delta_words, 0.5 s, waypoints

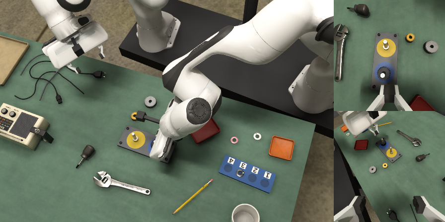R -362 924 665, 39 77 -51, -87 11 -49, 80. L -141 1045 449, -47 86 16, 33 0 95, 0. Camera 1158, -10 89 45, 99 11 0

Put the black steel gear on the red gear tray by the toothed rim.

R right 0 L left 18 down 17 near 10 tipaway 0 open 40
